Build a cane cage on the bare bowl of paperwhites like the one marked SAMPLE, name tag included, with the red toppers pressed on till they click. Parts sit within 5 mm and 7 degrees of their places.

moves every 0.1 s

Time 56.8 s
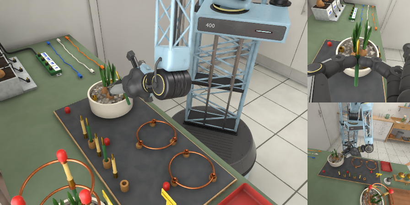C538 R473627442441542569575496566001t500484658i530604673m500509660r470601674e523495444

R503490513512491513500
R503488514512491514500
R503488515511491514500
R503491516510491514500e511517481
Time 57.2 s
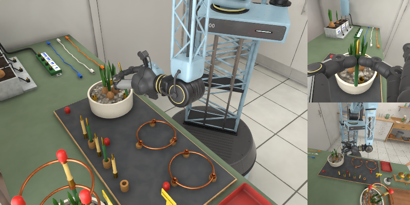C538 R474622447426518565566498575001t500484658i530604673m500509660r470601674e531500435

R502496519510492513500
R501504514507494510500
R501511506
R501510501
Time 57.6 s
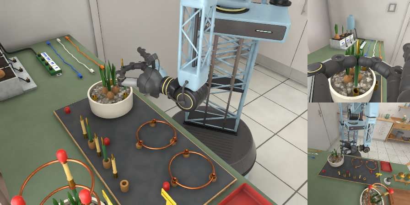C538 R474623453419501559559500581001t500484658i530604673m500509660r470601674e533508429

R500506501501500500500
R500501500
hold
hold
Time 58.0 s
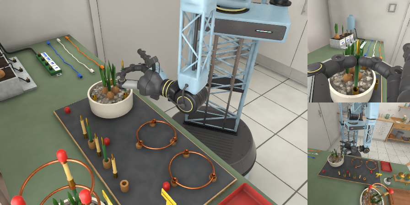C538 R474624453419500559559499581001t500484658i530604673m500509660r470601674e533509428

R500503500499500500500
R501507500498500500500
R501510500
R500510500
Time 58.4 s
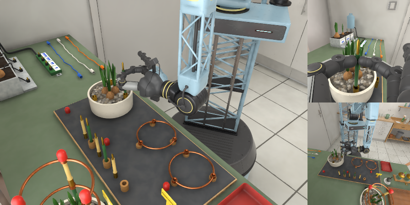C538 R474626453419501559559501581001t500484658i530604673m500509660r470601674e533511427

R500512500
R500515500500500499500
R500516500
R500516500
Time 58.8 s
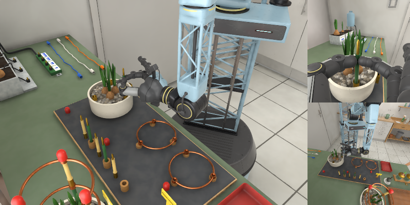C538 R474632453419502559559500581001t500484658i530604673m500509660r470601674e532517424

R500513500e495513497
R500509501500500500500
R499504501
R500501500
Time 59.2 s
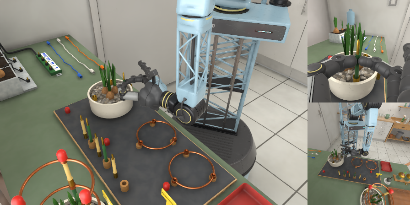C538 R474636453419501559559500581001t500484658i530604673m500509660r470601674e531521423

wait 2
Ri500501499m500496498
Rt500501499m500498499
Rt500499500i500500501m500501500
hold
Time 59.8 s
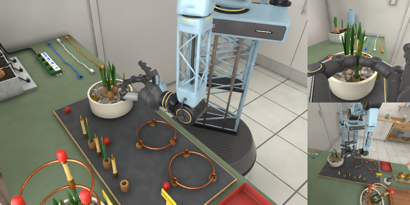C538 R474636453419502559559500581002t500484658i530604672m500509660r470601674e531521423

Rt500499500i500499501m500501500
Rt500497500i500505497m500505500r500507496
Rt500494500i500513491m500508500r500515490
Rt500491500i500514490m500511500r500516490
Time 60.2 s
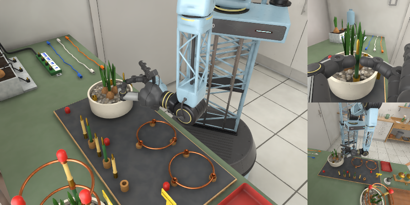C538 R474637453419502559559500581008t500481658i530609670m500513660r470606671e531521423

Ri500511491m500509500r500516489
Rt500496500i500508494m500506500r500511492
Rt500499500i500507494r500507494
Ri500506495
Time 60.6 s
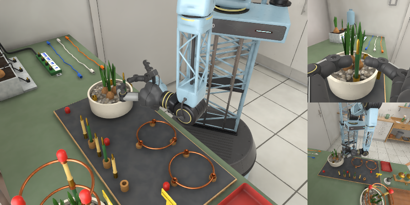C538 R474637453419502559559500581023t500475658i530621660m500522660r470622659e531521423

hold
Rr500503497
hold
hold
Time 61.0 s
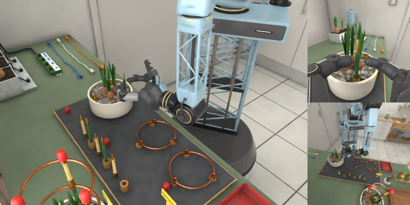C538 R474637453419502559559500581024t500475658i530624658m500522660r470623659e531521423

R506499495
R513498490
R517494487
R516490488
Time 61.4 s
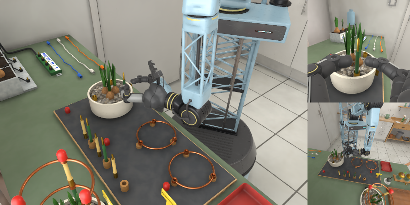C538 R479635449419502559559500581024t500475658i530624657m500522660r470622659e534520422

R513488490
R511487492
R508488495
R506490496
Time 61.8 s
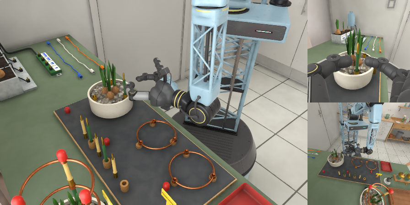C538 R484630446419502559559500581024t500475658i530624657m500522660r470622659e538515423

R503495498e499496502
R501498499
hold
hold
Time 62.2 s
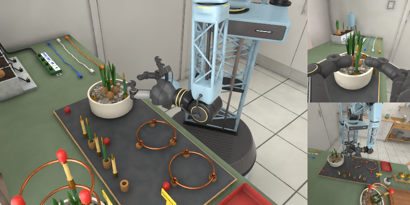C538 R484629445419502559559500581024t500475658i530624657m500522660r470622659e538514423

R503497510496505497500
R506493519491510494500
R508491523489513493500
R511492521488513493500
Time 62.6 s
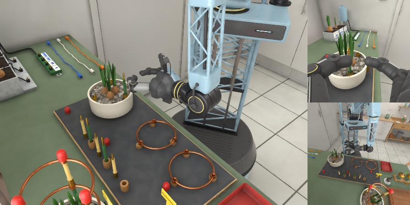C538 R487627452427513567568503574024t500475658i530624657m500522660r470622659e534505430

R512493519488513494500
R513493517488513494500
R514493515488513494500
R515493512488513494500
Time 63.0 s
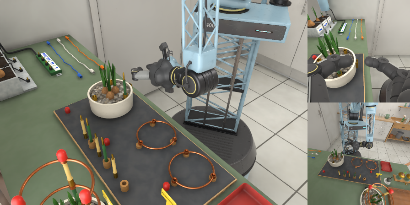C538 R493624459441531575580509559024t500475658i530624657m500522660r470622659e531492441

R515493511487513495500
R516493509487513495500e494473532
R516493507487513495500
R516493505487513496500
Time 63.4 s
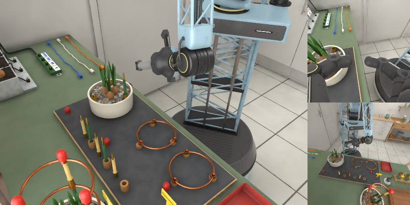C538 R500622463458549576590512542024t500475658i530624657m500522660r470622659e529481453

R517495502487513496500
R517497500487512497500
R515499498486512497500
R515499497486512497500
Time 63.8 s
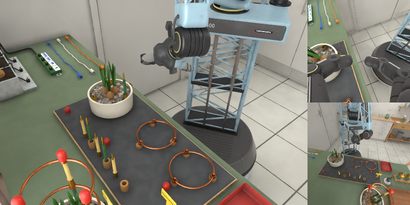C538 R507621463473565571596514523024t500475658i530624657m500522660r470622659e530472464

R515499495486512497500
R514499493486512498500
R513498491486512498500
R512497490486512499500
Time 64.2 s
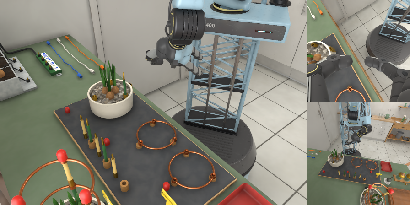C538 R514621460487579560599514503024t500475658i530624657m500522660r470622659e532465474

R511496489486512499500
R509495488486512499500
R508494487486512500500
R507493486487512500500
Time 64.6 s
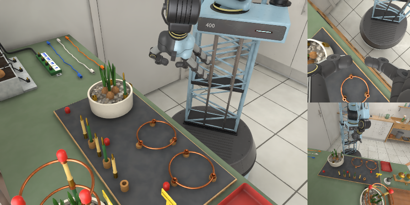C538 R518619455496589545598513483024t500475658i530624657m500522660r470622659e536459483

R506492485487512500500
R503491484486512501500
R502490484486512501500
R501489484486511502500
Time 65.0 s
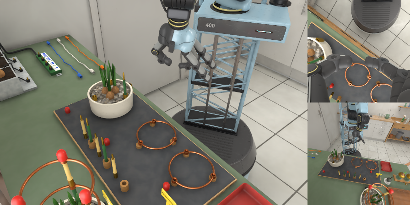C538 R520615447502597524592508462024t500475658i530624657m500522660r470622659e543453494

R499488484486511502500
R497487485486512502500
R496485485487512502500
R495486485488511502500
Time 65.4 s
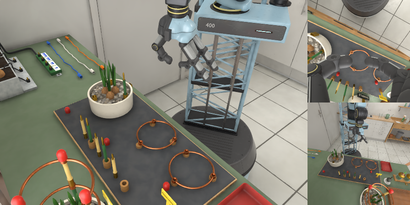C538 R519610441501600507585503447024t500475658i530624657m500522660r470622659e548450500

R497491490492507502500
hold
hold
R500500500
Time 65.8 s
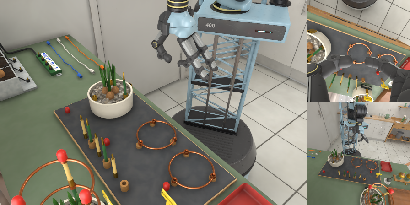C538 R518608438500600500581500442024t500475658i530624657m500522660r470622659e550449503

hold
Rt500493508m500508507
Rt500472520m500529518
Rt500451520m500547519
Rt500444512m500554511
